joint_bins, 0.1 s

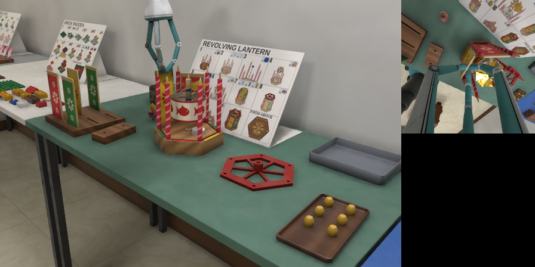R joints 95 67 -89 110 88 -99 149, 536 -408 212, -4 -11 -99, -28 -95 12, 0, tips 0 -9 198, 4 3 199, -4 3 198. Torso joints 330. Base. Camera -477 -921 448, 87 34 -36, 37 -93 1

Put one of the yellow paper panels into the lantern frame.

128 128 128 128 128 128 128 35 128 128 128 128 128 128 128 128 128 128 128 128 128
